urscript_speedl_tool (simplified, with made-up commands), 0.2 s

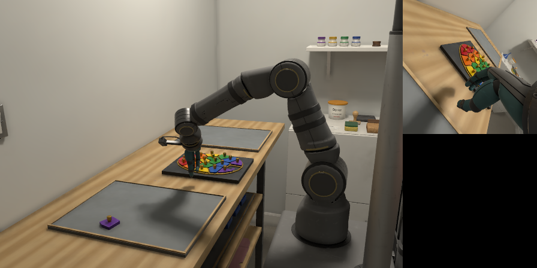R -36 447 1117, 1 100 -1, 22 1 98, 33, tips 13 16 105, 20 62 105, 5 62 106. Base. Camera 512, -1 28 96, 100 2 0

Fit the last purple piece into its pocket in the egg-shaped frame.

speedl(in_tool([0.161, -0.229, -0.001, -0.04, 0.01, -1.12]), a=5)
rq_move(150)
set_thumb([0.000, 0.000, 0.000])
set_index([0.000, 0.000, 0.000])
set_middle([0.000, 0.000, 0.000])
set_base([0.000, 0.000, 0.00])
